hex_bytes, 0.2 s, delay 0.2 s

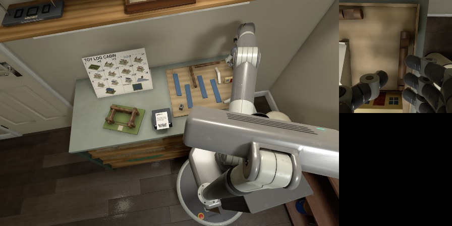R 391 1047 899, -1 100 -1, 99 1 11, 24, tips 0 -24 175, 30 23 178, 0 23 177, -30 24 177. Base. Camera 1137, -7 89 45, 100 7 0

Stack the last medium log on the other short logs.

80A80481A7F48027E4D4F8007C480F80082780380080580F80080580F800800800
